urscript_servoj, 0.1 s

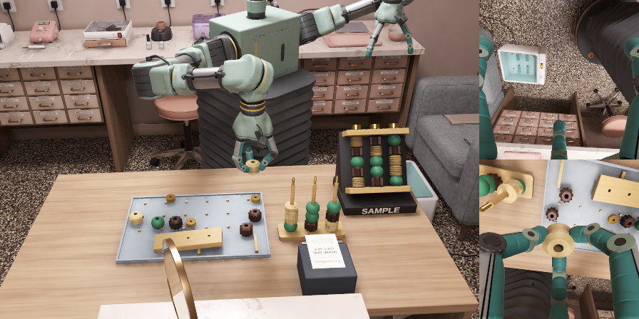R joints 111 61 -97 92 -124 125 -46, 484 -403 232, 0 0 -100, -83 -56 0, 27, tips 0 -22 145, 18 10 145, -18 11 145. L joints 120 58 -81 118 -115 145 -80, 351 285 340, 0 0 -100, 0 -100 0, 142, tips 0 82 147, 71 -41 147, -71 -41 147. Torso joints 323. Base. Camera 1208 -1007 859, -66 52 -54, 62 78 -2
servoj([1.9300, 1.0594, -1.6970, 1.6115, -2.1579, 2.1827, -0.8048]) # right
rq_move(206) # right
set_thumb([0.000, -0.022, 0.145]) # right
set_index([0.018, 0.010, 0.145]) # right
set_middle([-0.018, 0.011, 0.145]) # right
servoj([2.0972, 1.0111, -1.4151, 2.0626, -2.0148, 2.5265, -1.3938]) # left
rq_move(0) # left
set_thumb([0.000, 0.082, 0.147]) # left
set_index([0.071, -0.041, 0.147]) # left
set_middle([-0.071, -0.041, 0.147]) # left
set_torso([0.323])
set_base([0.000, 0.000, 0.0000])

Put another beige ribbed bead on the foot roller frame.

servoj([1.9007, 0.9102, -1.6623, 1.5120, -2.1486, 2.1852, -0.6754]) # right
rq_move(233) # right
set_thumb([0.000, 0.003, 0.131]) # right
set_index([-0.013, -0.007, 0.122]) # right
set_middle([0.013, -0.008, 0.122]) # right
set_base([0.000, 0.000, 0.0004])
